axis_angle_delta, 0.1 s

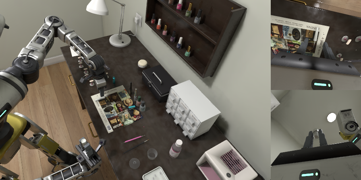R 379 50 242, 0 0 100, -88 48 0, 19. L 257 423 76, 0 0 -100, -67 74 0, 50. Camera 612 -190 889, -16 64 -75, 95 30 5

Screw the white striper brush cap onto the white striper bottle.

right position: 0.0 0.0 0.0; gripper: 0.0
left position: 0.0 0.0 0.0
